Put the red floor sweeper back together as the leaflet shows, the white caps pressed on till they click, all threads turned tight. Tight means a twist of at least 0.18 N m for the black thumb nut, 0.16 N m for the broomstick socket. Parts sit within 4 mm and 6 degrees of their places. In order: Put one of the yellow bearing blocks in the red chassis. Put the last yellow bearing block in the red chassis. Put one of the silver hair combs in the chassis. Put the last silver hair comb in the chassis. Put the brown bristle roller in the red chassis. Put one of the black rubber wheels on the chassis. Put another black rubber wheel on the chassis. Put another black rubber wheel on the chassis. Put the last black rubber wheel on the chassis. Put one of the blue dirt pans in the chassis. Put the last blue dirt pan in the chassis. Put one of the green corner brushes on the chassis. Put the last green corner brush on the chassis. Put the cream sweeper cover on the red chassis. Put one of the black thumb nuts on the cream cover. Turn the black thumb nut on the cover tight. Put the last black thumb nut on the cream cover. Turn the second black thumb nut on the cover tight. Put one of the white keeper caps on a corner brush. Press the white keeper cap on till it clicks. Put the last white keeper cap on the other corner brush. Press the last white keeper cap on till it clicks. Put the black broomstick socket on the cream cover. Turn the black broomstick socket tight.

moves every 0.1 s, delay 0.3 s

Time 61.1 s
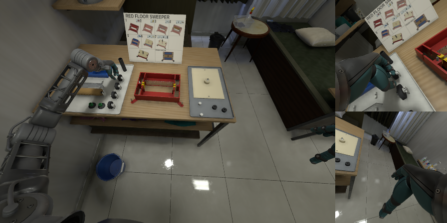C561 R624592268500600500558500581096t515488623i521606624m504606625r487607622e632567163 L414627381501600502493502400017t515469624i524437625m506437625r490460566e377599272 E519561

L436503499
L441507499
L455512499499500501500
L473518500
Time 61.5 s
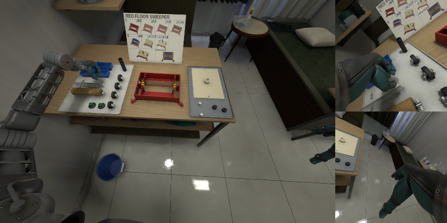C561 R624592268500600500558500581096t515488623i521606624m504606625r487607622e632567163 L387627380501600501494501400017t514469624i524437625m506437625r490460566e371593267 E519561

L488516500
L496509500
L499502500
hold
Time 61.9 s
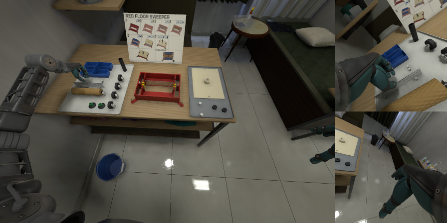C561 R624592268500600500558500581096t515488623i521606624m504606625r487607622e632567163 L371633380500600500494500400017t515469624i524437625m506437625r490460566e371593266 E519561

hold
L500503500
L499507499
L499511499
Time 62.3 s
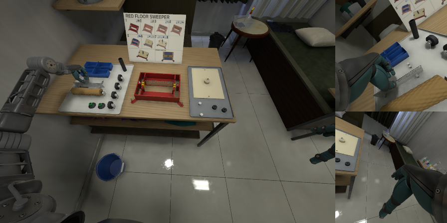C562 R621593269500600500559500581096t515488623i521606624m504606625r487607622e628568163 L368635381500600500493500400017t515469624i524437625m506437625r490460566e368595268 E519561

L499513499
L500513500
L500512500
L500509500
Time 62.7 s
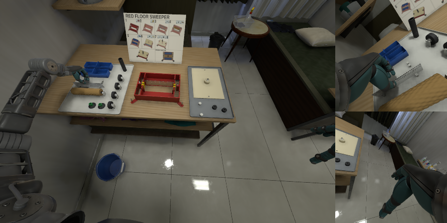C562 R621593269500600500559500581096t515488623i521606624m504606625r487607622e628568163 L367639381500600500493500400017t515469624i524437625m506437625r490460566e368596267 E519561

L500507500e499499499
L500504501
hold
hold
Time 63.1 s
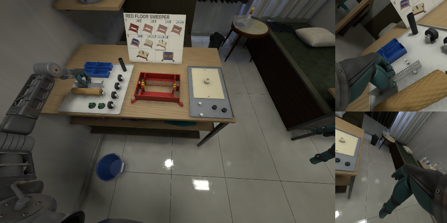C562 R621593269500600500559500581096t515488623i521606624m504606625r487607622e628568163 L367642381500600500493500400017t514469624i524437625m506437625r490460566e368597267 E519561

Lt500496500i500505500m500504500
hold
Lt500496500i500505500m500504500
Lt500497500i500505500m500504500
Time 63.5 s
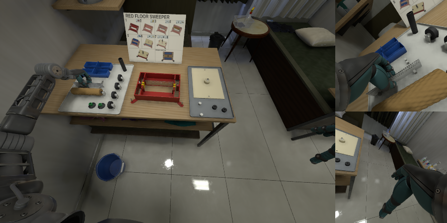C561 R624592268500600500558500581096t515488623i521606624m504606625r487607622e632567163 L370642380500600500494500400015t515468624i524438625m506438625r490460566e371596266 E519561

Lt500497500i500505500m500504500
Lt500497500i500506500m500504500
Lt500496500m500504500
Lt500498500i499501499m500504500
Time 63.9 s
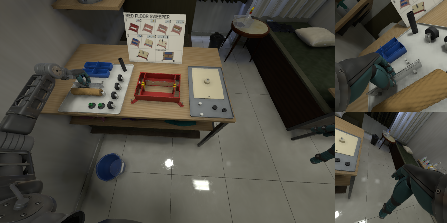C561 R624592268500600500558500581096t515488623i521606624m504606625r487607622e632567163 L370642380500600500494500400004t515464624i524445626m506443625r490460566e371596266 E519561

Lt500499500i499503499m501500500
Lt501495498i499505498m500501499r500500499
Lt501491497i499506498m500502498r500500497
hold
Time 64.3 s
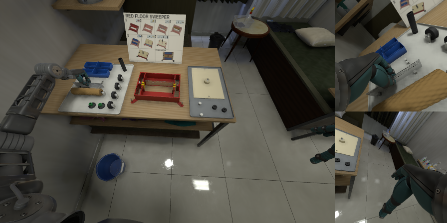C561 R624592268500600500558500581096t515488623i521606624m504606625r487607622e632567163 L370642380500600500494500400001t515463625i524447626m506446625r490460566e371596266 E519561

Li498506498r500500497
Lm500502499r500500497
hold
L500498499r500500497
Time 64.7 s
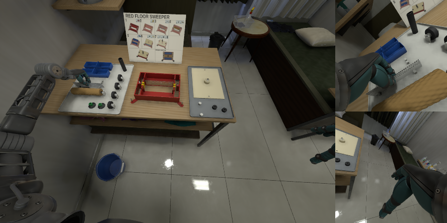C561 R624592268500600500558500581096t515488623i521606624m504606625r487607622e632567163 L370642380500600500494500400000t515462624i524448626m506447624r490460562e371596266 E519561

L500490499
L502479500r500499497
L512470499
L526467498
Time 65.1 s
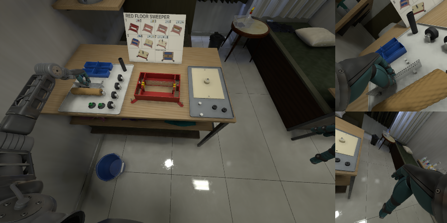C561 R624592268500600500558500581096t515488623i521606624m504606625r487607622e632567163 L370641380500600500494500400000t515462624i524448626m506447624r490460559e371595266 E519561

L543474495i499504499m499504499r500499499
L555483494
L561491492
L562494493500501499500i499505498m500503498r500499499
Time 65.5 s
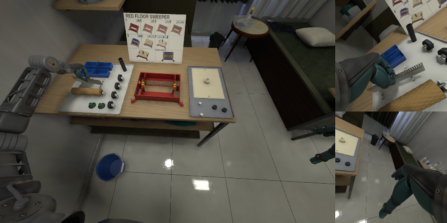C561 R624592268500600500558500581096t515488623i521606624m504606625r487607622e632567163 L382628378500600500494500400000t514462624i524448626m506446625r490458557e369592265 E519561

L562495493
L562495494
L562496493
L562496493
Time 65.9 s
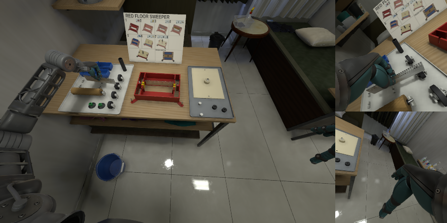C561 R624592268500600500558500581096t515488623i521606624m504606625r487607622e632567163 L408625376500600500493500400000t514462624i524449626m506446625r490457556e372595268 E519561

L561496493500501499500
L561495494
L561495494
L562495493
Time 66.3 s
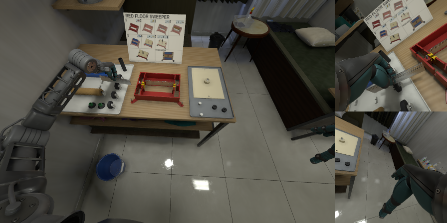C561 R624592268500600500558500581096t515488623i521606624m504606625r487607622e632567163 L430623373500600500493500400000t514462624i524449626m506446625r490457556e381601275 E519561

L562496493
L562496493e537505521
L561497494500501500500
L559498494
